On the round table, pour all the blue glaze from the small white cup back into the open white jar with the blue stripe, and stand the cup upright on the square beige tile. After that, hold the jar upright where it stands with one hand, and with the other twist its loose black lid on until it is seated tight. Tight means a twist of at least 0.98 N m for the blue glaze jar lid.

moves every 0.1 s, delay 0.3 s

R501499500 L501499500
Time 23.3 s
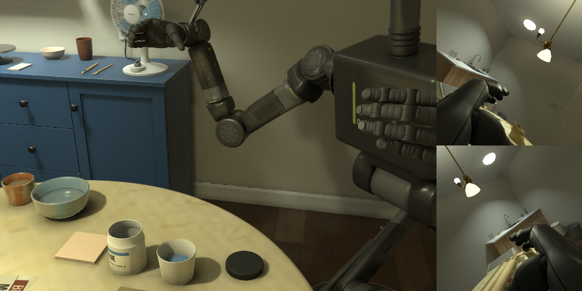C524 R462552528507514401407465488096t515488623i521606624m504606625r487607622l472604602e511626568 L548543374420511559559538571096t515512623i521394624m504394625r487393622l472396602e621621384

hold
R501498499498499499500
R500496496496499498500
R500493493493498496500e500502497
R500491490491497495500e501502497
R499490488488496493500e501503495
R499488486485494491500e502504492
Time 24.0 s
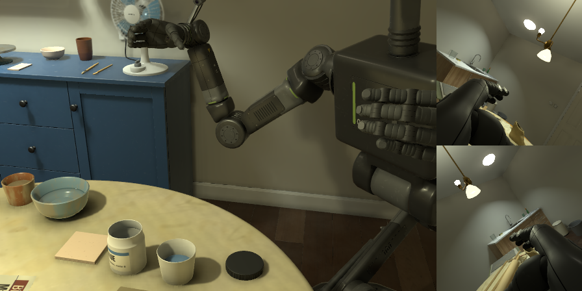C524 R461550526509508401406468489096t515488623i521606624m504606625r487607622l472604602e511627567 L548543374420512559559538571096t515512623i521394624m504394625r487393622l472396602e621621384

R499487484483493489500e502505491
R499485483480491487500e502506490
R499484482478490485500e502507488
R498483481476488483500e502507487
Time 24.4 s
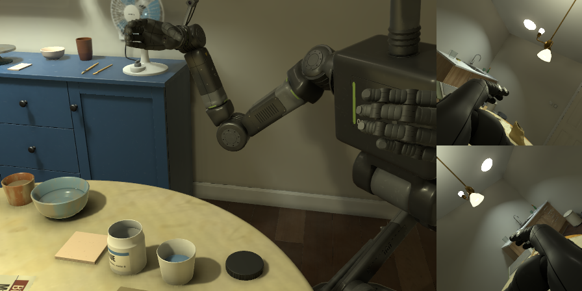C524 R461545520517486402403478486096t515488623i521606624m504606625r487607622l472604602e511628564 L548543374420512559559538571096t515512623i521394624m504394625r487393622l472396602e621621384

R498483481473486481500e503507485
R497484483472484479500e504508484
R496485484470481477500e504508483
R494488485469479475500e504508482
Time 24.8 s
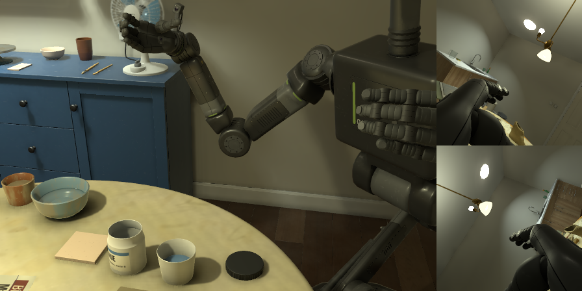C524 R460537512525449418404495474096t515488623i521606624m504606625r487607622l472604602e512631559 L548543374420512559559538571096t515512623i521394624m504394625r487393622l472396602e621621384

R493492485467477473500e505508482 L501499501
R491495485465475472500e506508480
R490500485464473471500e507507479
R489506484464471471500e508507479
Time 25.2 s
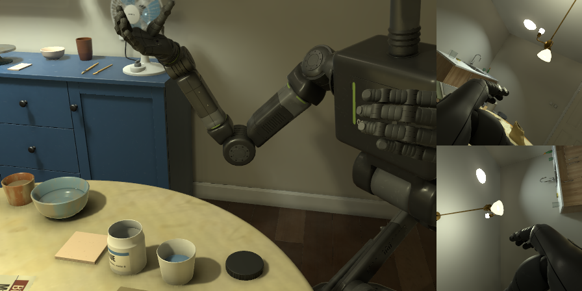C524 R457531507518411457418511444096t515488623i521606624m504606625r487607622l472604602e514635552 L548543374420511559559538571096t515512623i521394624m504394625r487393622l472396602e621621384

R489512482462469471500e508507479
R488519480461469470500e509507478
R488525476460468469500e509506478
R491531473459468470500e510505478
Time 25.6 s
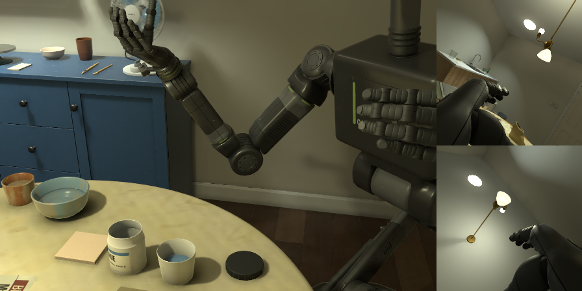C524 R450534501476404516458496409096t515488623i521606624m504606625r487607622l472604602e517638543 L548543374420511559559538571096t515512623i521394624m504394625r487393622l472396602e621621384

R495535469458470471500e510505478
R499540466457471470500e511504478
R503542465457472471500e511503479
R507542465456474472500e510502480
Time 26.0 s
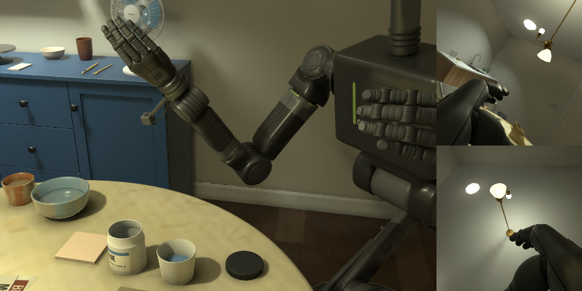C524 R445547491432438539487458410096t515488623i521606624m504606625r487607622l472604602e522640533 L548543374420511559559538571096t515512623i521394624m504394625r487393622l472396602e621621384

R509541467457478473500e508501482
R511539469457481474500e506499484
R513537471458484474500e505498485
R516535472459486475500e505498486
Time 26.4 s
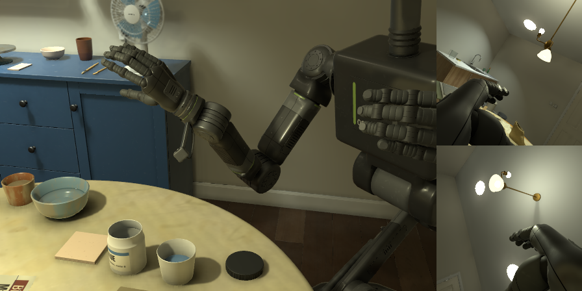C524 R447567475404497528487416448096t515488623i521606624m504606625r487607622l472604602e526641525 L549543374420511559559538571096t515512623i521394624m504394625r487393622l472396602e621621384

R518533473461489476500e505498487
R521532474463493476500e504498487
R523529477466496477500e503497487
R524528479468498478500e504498488
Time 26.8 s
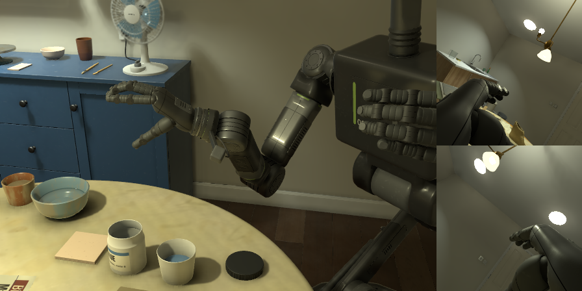C524 R454585460409541495459409497096t515488623i521606624m504606625r487607622l472604602e529641519 L549543374420511559559538571096t515512623i521394624m504394625r487393622l472396602e621621384

R525526481471500479500e504498489
R526524484474502480500e504497490
R526521486477504481500e503497490
R525519489479505483500e503497490
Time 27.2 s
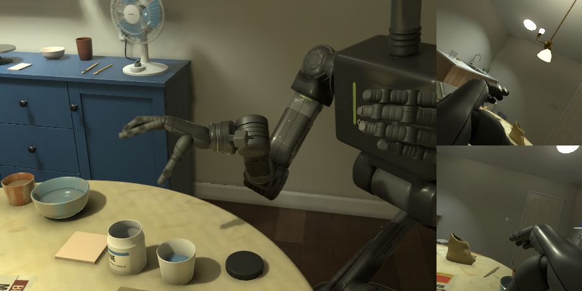C524 R466600449429561465430438536096t515488623i521606624m504606625r487607622l472604602e531640514 L548543374420511559559538571096t515512623i521394624m504394625r487393622l472396602e621621384

R524518491482505484500e503498491
R522516493485506486500e503498493
R521513495487506487500e502497493
R520512496489506489500e502498494
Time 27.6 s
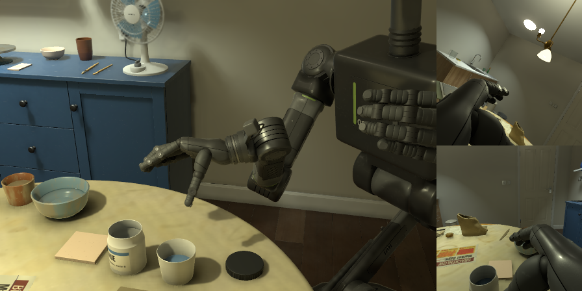C524 R477609443441565451422471555096t515488623i521606624m504606625r487607622l472604602e532639511 L548543374420511559559538571096t515512623i521394624m504394625r487393622l472396602e621621384

R517510498491506491500e502499494
R514508499493505492500e502499495
R511505500495504494500e501498496
R509504500496503496500e501498497
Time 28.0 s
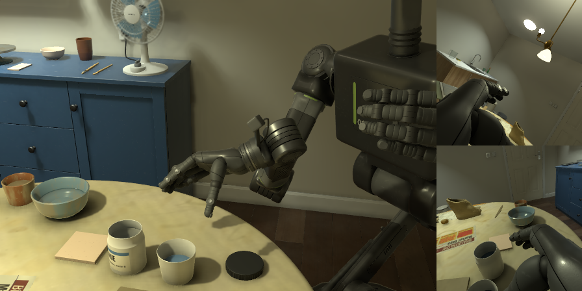C524 R485613441446565447424490564096t515488623i521606624m504606625r487607622l472604602e533639508 L549543374420511559559538571096t515512623i521394624m504394625r487393622l472396602e621621384

R506503500497502497500e501499498
R503501501
hold
hold
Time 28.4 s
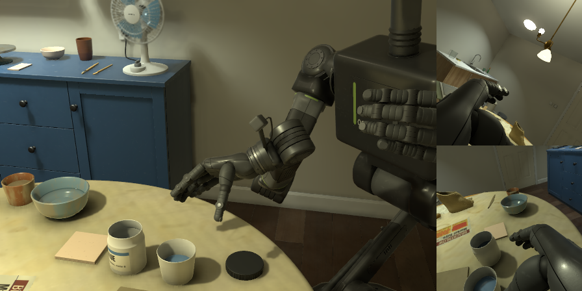C524 R489616441448566445427500569096t515488623i521606624m504606625r487607622l472604602e534638507 L549543374420511559559538571096t515512623i521394624m504394625r487393622l472396602e621621384

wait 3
R501498502
hold
R500498502
hold
hold
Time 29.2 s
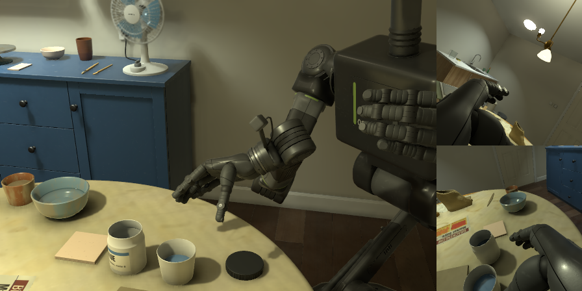C524 R489616441448566445427500568096t515488623i521606624m504606625r487607622l472604602e534638507 L549543374420511559559538571096t515512623i521394624m504394625r487393622l472396602e621621384

R501507493t500504501i500497501m500496500r500496500l500497502e496498500
R499515485500499500500t500506502m500498500e491496501
R491522479t500520504i500490503m500494501e483491503
R483526476t500502501i500499501m500499500r500499500e477487503
R480527477t500497499m500499500e477485502
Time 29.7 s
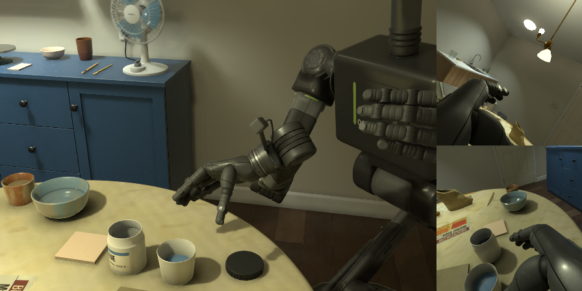C524 R489619438449566445427500568096t515491624i521604625m504604625r488603622l472602603e532637508 L549543374420511559559538571096t515512623i521394624m504394625r487393622l472396602e621621384

R480525480i500503499e485489499
R485518485499499499500e494493497
R490513490e496494497
R495505495e496495498
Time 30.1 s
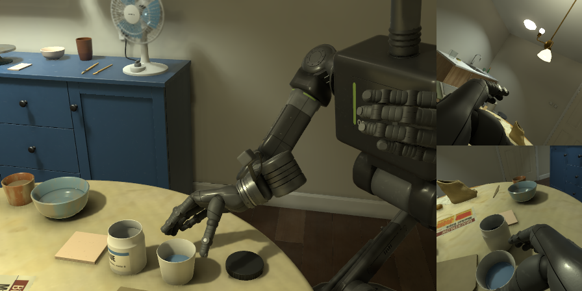C524 R481630428448566445427499568093t515493625i521600626m504602626r488603622l472601604e524632508 L548543374420511559559538571096t515512623i521394624m504394625r487393622l472396602e621621384

R498501500500500500500
hold
hold
Rt500504500i500502499m500498500r500497500l500498501
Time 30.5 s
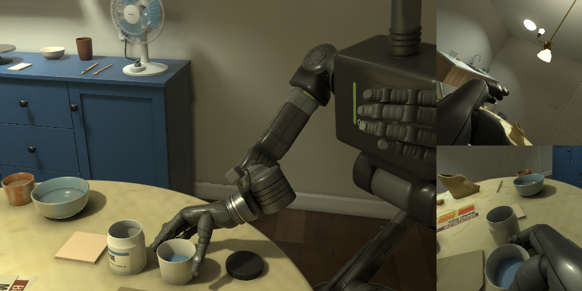C524 R478634425449566444426500568094t515492624i521599626m504602626r488603622l472601604e522630507 L548543374420511559559538571096t515512623i521394624m504394625r487393622l472396602e621621384

Rt500506500i500500499m500496500r500495500l500496502
Rt500506500i500500499m500496500
Rt500505500i500502499m500495500r500495500
Rt500506500m500495500r500495500l500498501
R501499501t500506500i500504498m500495500r500495500
Rt500506500i500508498m500495500r500495500l501498501
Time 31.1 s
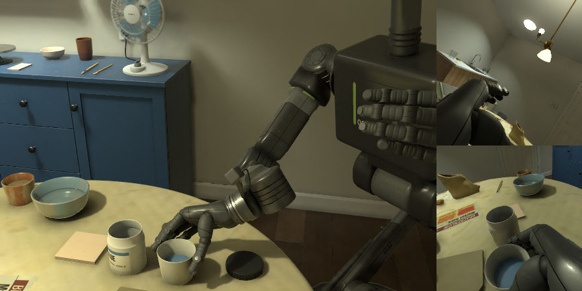C524 R478634425449566444426500568083t515499624i521596627m504598625r488597622l472598606e522630508 L548543374420511559559538571096t515512623i521394624m504394625r487393622l472396602e621621384

Rt500506500m500495500r500495500l501496501
Rt500506500m500495500r500495500l501496502
Rt500505500m500495500r500495500
Rt500505500m500495500r500495500l500495502
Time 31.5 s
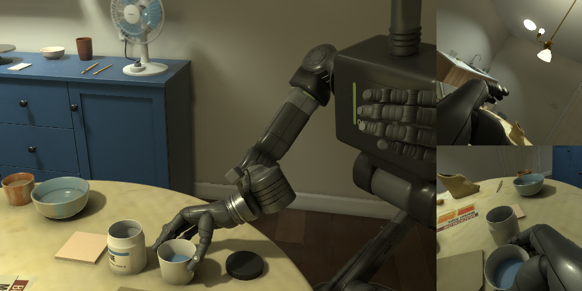C524 R478634425449566444426500568076t515504624i521599626m504592625r488592622l472596607e522630507 L549543374420511559559538571096t515512623i521394624m504394625r487393622l472396602e621621384

Rt500502500i500499500m500499500r500504500l499500500
Rt500509500i500496501m500498500r500505500
Rt501515499i500493502m500497499l500503499
R500497501t501516499i500493502m500496499
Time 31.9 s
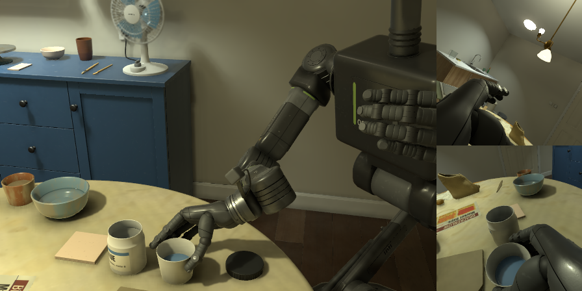C524 R478634425449566444426500568072t515508624i521603625m504588626r488586622l473590609e522631507 L548543374420511559559538571096t515512623i521394624m504394625r487393622l472396602e621621384

R500490501i500494502m500492499r500499500l500499500
R500479501t500513499i500493502m500490500l500498501
R500466502e486483493
R498456503500498500500m500492499r500499500e478475495
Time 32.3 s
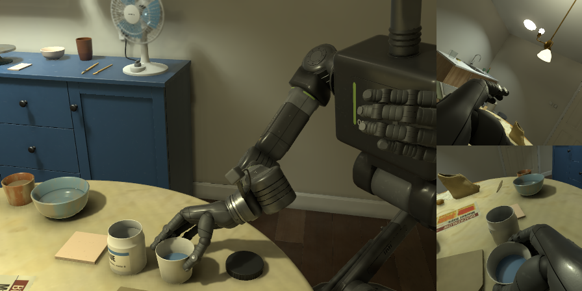C524 R478633425449566444426500568067t515513624i521599626m504590625r488591622l472593608e522630507 L548543374420511559559538571096t515512623i521394624m504394625r487393622l472396602e621621384

R489452508500494500500i500496501e475476503
R479454514500490500500e475481514
R470468519500485500500e475489527
R465480522500482500500e477495538
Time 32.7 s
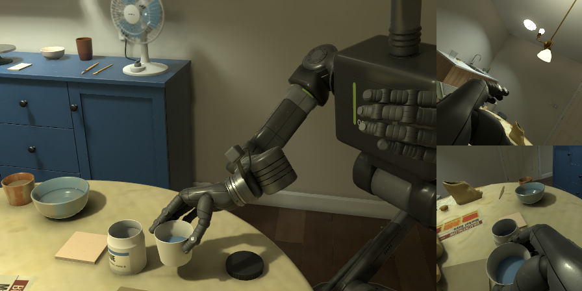C524 R477619425451566443425500566066t515512624i521597627m504589626r488590622l472591609e514622506 L549543374420511559559538571096t515512623i521394624m504394625r487393622l472396602e621621384

R463491523500481500500e483502542
R463495523499481500500e488503542
R463498523499481500500
R463499523500481501500
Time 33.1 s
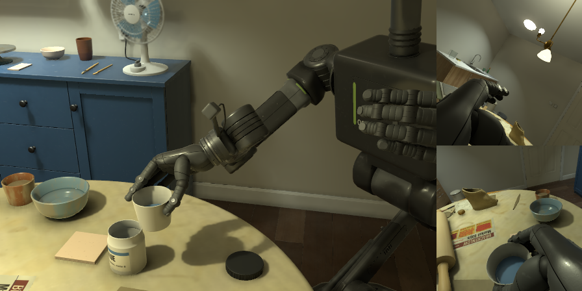C524 R463607433467566433410501544067t515512624i521598627m503589625r488590622l472591609e505619520 L548543374420511559559538571096t515512623i521394624m504394625r487393622l472396602e621621384

R463499523500481501500
R464500522500481501500
R470504518503482503500
R477510513506485506500
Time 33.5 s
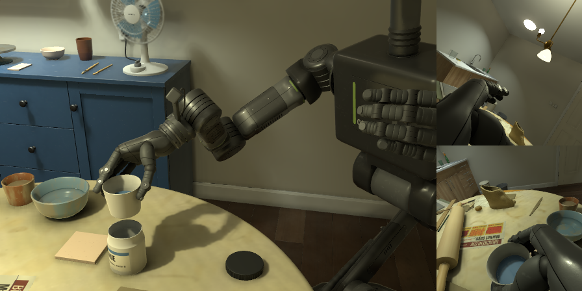C524 R449607441485566427402500521067t515512624i521598627m503589625r488590622l472591609e500618537 L549543374420511559559538571096t515512623i521394624m504394625r487393622l472396602e621621384

R489515504509491509500
R500517498510495511500
R506515495508498509500
R506510496506500507500
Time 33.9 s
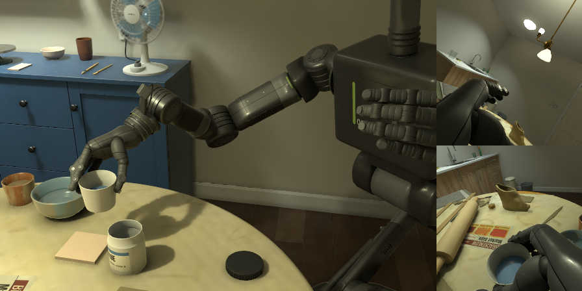C524 R438610447498570429400494496067t515512624i521598627m503589625r488590622l472591609e498614544 L548543374420511559559538571096t515512623i521394624m504394625r487393622l472396602e621621384

R504505498
R502501500501500501500
hold
hold
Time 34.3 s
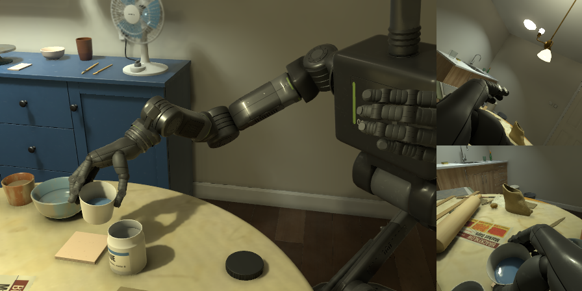C524 R439616445491577437402482492067t515512624i521598627m503589625r488590622l472591609e499616544 L548543374420511559559538571096t515512623i521394624m504394625r487393622l472396602e621621384

Ri499496501m501493500
hold
hold
hold
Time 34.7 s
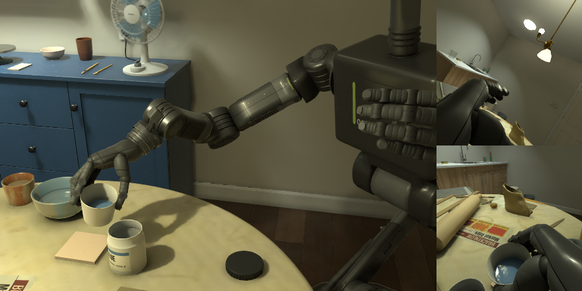C524 R440617445491577437402482492067t515512624i521598627m503589625r488590622l472591609e499616544 L548543374420511559559538571096t515512623i521394624m504394625r487393622l472396602e621621384

hold
hold
hold
hold
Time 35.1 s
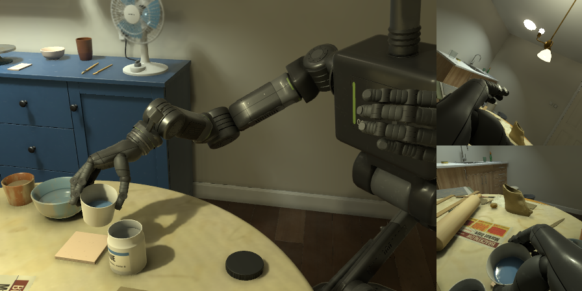C524 R440616445491577437402482492067t515512624i520598627m504589626r488590622l472591609e499616544 L548543374420511559559538571096t515512623i521394624m504394625r487393622l472396602e621621384

hold
R502498499504500504500
R505497497507499508500e497495497
R508495494510499512500e496494495
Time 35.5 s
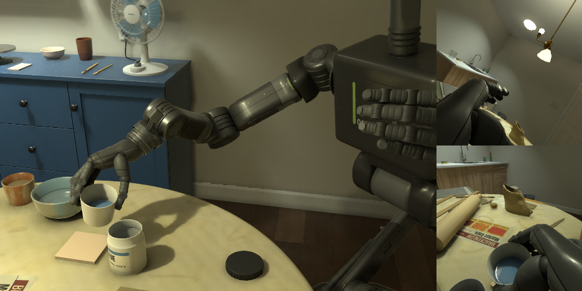C524 R440616445491577437402482492067t515512624i520598627m504589626r488590622l472591609e499616544 L548543374420511559559538571096t515512623i521394624m504394625r487393622l472396602e621621384

R509494494512500513500
R510495493512500514500
R509494493512500514500t499514498
R508496495512500513500
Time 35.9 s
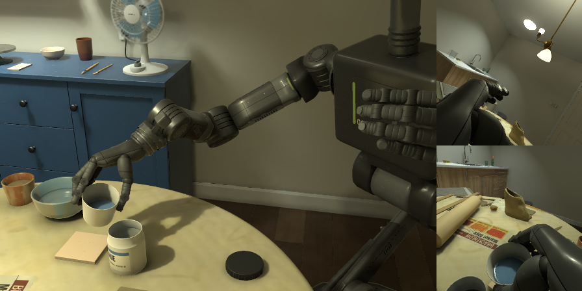C524 R442616443479583448406469488067t515512624i520598627m504589626r488590622l472591609e497614542 L548543374420511559559538571096t515512623i521394624m504394625r487393622l472396602e621621384

R507496496511500513500
R506496496510500512500
R504496497510500511500
R504497498510500510500
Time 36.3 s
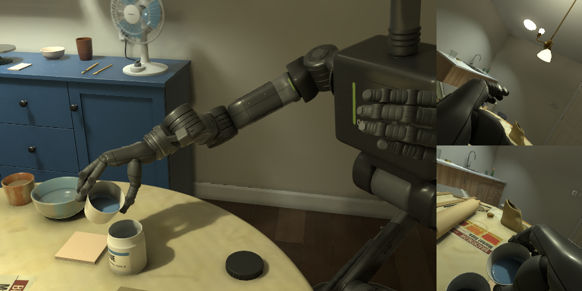C524 R444614441464585461413455482067t514512624i520598627m504589626r488590622l472591609e497613538 L548543374420511559559538571096t515512623i521394624m504394625r487393622l472396602e621621384

R504498498509500510500t502515499i500495501m500494499
R504497498509500510500e498495495
R504497498509500510500e498494495
R504497498509500511500
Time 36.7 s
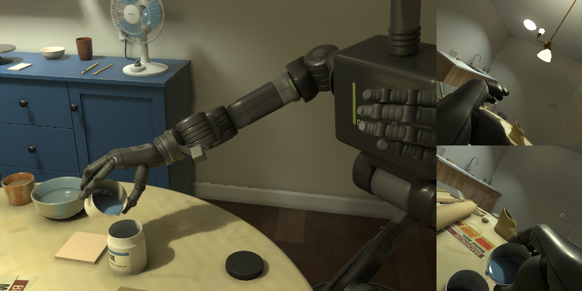C524 R445614440450583473421444475067t514512624i520598627m504589626r488590622l472591609e497612535 L548543374420511559559538571096t515512623i521394624m504394625r487393622l472396602e621621384

R504498497509500511500
R504498498509500510500
R504498498510500510500
R505498498510500511500
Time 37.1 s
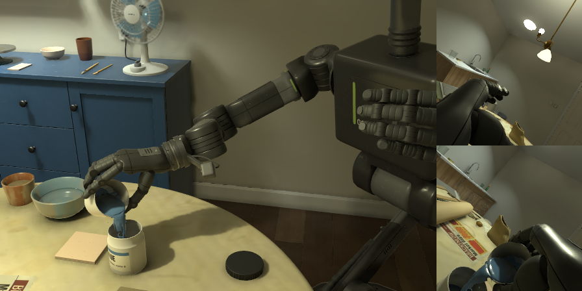C524 R447612439438576484431436467066t516513624i520598627m504590625r488590622l472591609e497610532 L549543374420511559559538571096t515512623i521394624m504394625r487393622l472396602e621621384

R505498497509500511500
R505499497509500511500
R505499497510500511500e499496494
R505499497511500512500e498495494
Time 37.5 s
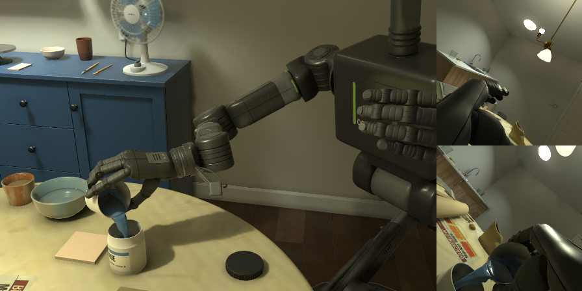C524 R448612438426567494441431457066t516513624i520598627m504590625r488590622l472591609e497610530 L548543374420511559559538571096t515512623i521394624m504394625r487393622l472396602e621621384

R505499497511500512500
R506500496512500513500
R506499496512500514500
R506500497512500513500
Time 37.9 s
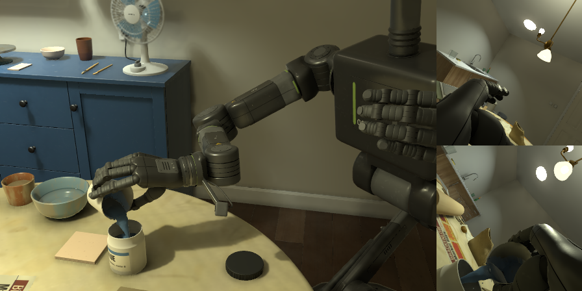C524 R449611437416554503453429447066t516513624i520598627m504590625r488590622l472591609e496609527 L548543374420511559559538571096t515512623i521394624m504394625r487393622l472396602e621621384

R505500497511500512500
R505500497509500511500
R504500498508499509500
Re499496498
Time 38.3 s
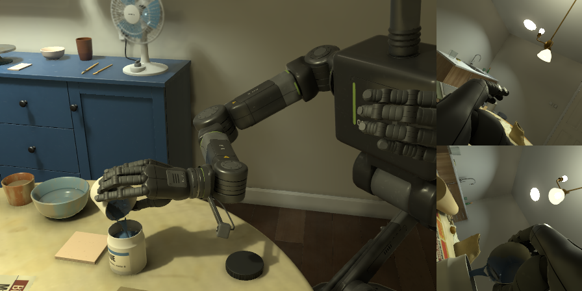C524 R451611435407535511467432435066t516513624i520598627m504590625r488590622l472591609e497608525 L549543374420511559559538571096t515512623i521394624m504394625r487393622l472396602e621621384

hold
R500498502500500500500
hold
R500499501
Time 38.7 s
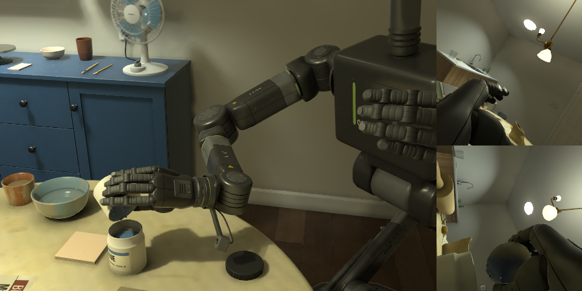C524 R453611434404524513474435428066t516513624i520598627m504590625r488590622l472591609e497607524 L548543374420511559559538571096t515512623i521394624m504394625r487393622l472396602e621621384

hold
hold
hold
R500499501499500500500 L500499502
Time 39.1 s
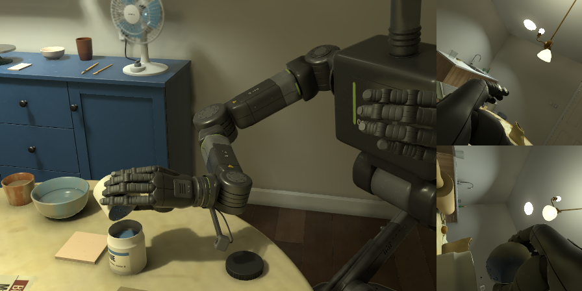C524 R452611434404524513474435428066t516513624i520598627m504590625r488590622l472591609e497607524 L548543374420511559559538571096t515512623i521394624m504394625r487393622l472396602e621621384

R499498503495500496500 L498502503500499499500
R497498505491501490500 L496507504500499498500
R494497507486501484500 L493511506500498496500
R492496509482500480500 L490515507500498494500
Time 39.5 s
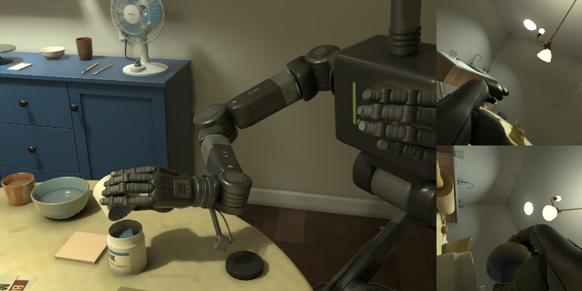C524 R452611434404524513474435429066t516513624i520598627m504590625r488590622l472591609e497608525 L548543374420511559559538571096t515512623i521394624m504394625r487393622l472396602e621621384

R491496510480500478500e498501510 L486520508500497493500
R491497510479500477500e498500511 L484524509500496492500
R491497509479500477500e499502511 L483526510501496492500
R491498510479500477500e499504512 L483526511501496491500
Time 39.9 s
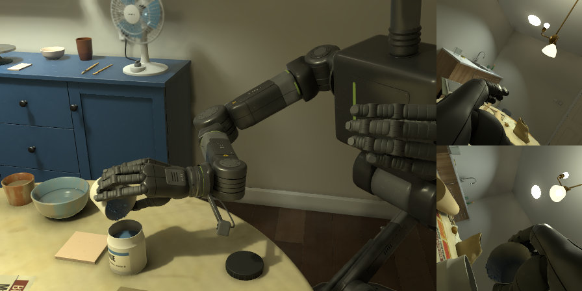C524 R450611436413550505456430444066t516513624i520598627m504590625r488590622l472591609e497609528 L545549376420517557559534573096t515512623i521394624m504394625r487393622l472396602e622623385

R489498512479500477500e499504514 L482527511500496491500
R487498513479500477500e500504516 L481527511500496491500
R485499515479500477500e500503517 L482527511501496491500
R483500516479500476500e500503518 L482528511501496490500
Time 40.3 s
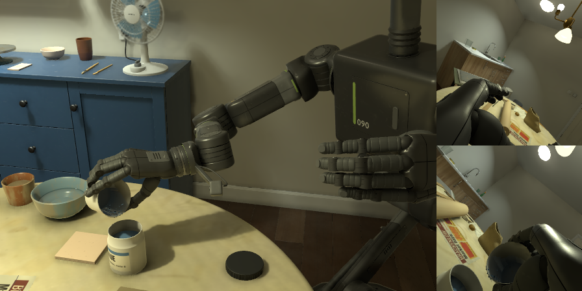C524 R446612440439577483429437467066t516513624i520598627m504590625r488590622l472591609e496610533 L536563380419527552558525578096t515512623i521394624m504394625r487393622l472396602e623626388

R482502515479500477500e501504517 L482528510500496490500
R481504512479500477500e502504514 L482527510500496491500
R480508508479500477500e502504509 L482526510500496492500
R479511505479499477500 L483525509500496492500
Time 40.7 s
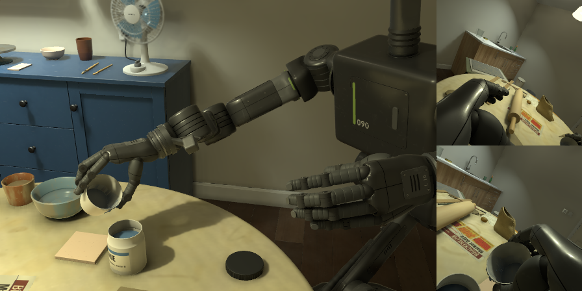C524 R440612444468585458411458484066t516513624i520598627m504590625r488590622l472591609e496611541 L528576384421538548556516581096t515512623i521394624m504394625r487393622l472396602e622628390

R479521503480499478500 L486522508500496492500
R481529502482499480500 L489517507501497494500
R488533501488500486500 L492513505501498495500
R495529501494500493500 L494509504500499497500
